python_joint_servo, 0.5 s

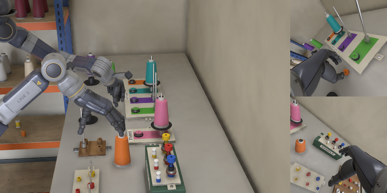R joints 74 65 -52 100 61 -92 7, 478 -406 1086, 0 0 -100, 100 -1 0, 96, tips 15 -12 123, 21 106 124, 4 106 125, -13 107 122, -28 104 102. L joints 19 52 -69 79 9 -114 108, 535 175 905, 3 4 -100, -35 -94 -5, 34, tips 15 -22 124, 24 -71 125, 6 -71 125, -10 -40 66, -21 -39 60. Torso joints 620. Base. Camera 530 -1515 1693, 6 91 -41, 100 -8 -1
right.servo_j([1.297, 1.133, -0.909, 1.746, 1.057, -1.602, 0.122])
right.gripper.move(0.096)
right.move_thumb(0.015, -0.012, 0.123)
right.move_index(0.021, 0.106, 0.124)
right.move_middle(0.004, 0.106, 0.125)
right.move_ring(-0.013, 0.107, 0.122)
right.move_little(-0.028, 0.104, 0.102)
left.servo_j([0.327, 0.899, -1.211, 1.381, 0.166, -1.996, 1.890])
left.gripper.move(0.034)
left.move_thumb(0.015, -0.022, 0.124)
left.move_index(0.024, -0.071, 0.125)
left.move_middle(0.006, -0.071, 0.125)
left.move_ring(-0.010, -0.040, 0.066)
left.move_little(-0.021, -0.039, 0.060)
torso.move(0.620)
base.move(0.000, 0.000, 0.000)

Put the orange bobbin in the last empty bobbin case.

left.servo_j([0.322, 0.940, -1.277, 1.370, 0.248, -2.011, 1.952])
